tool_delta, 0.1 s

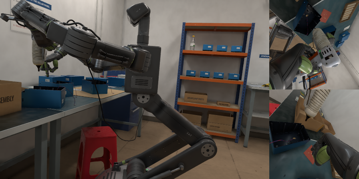R -491 96 1154, -7 99 -10, -64 -12 -76, 0, tips 21 44 80, 18 48 124, 6 43 75, -10 40 66, -22 39 60. L -418 -99 995, 9 -19 98, -7 -98 -19, 49, tips 15 -14 125, 21 -79 126, 4 -78 125, -12 -77 122, -28 -71 109. Base. Camera 965, 1 12 99, 100 -7 0

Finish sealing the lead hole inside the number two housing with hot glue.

R500500500t500501500i500500500m500500500r500500501l500500500 L499500500499500500485t499487499i500507499m499507498r500502500l500499500 B500500500
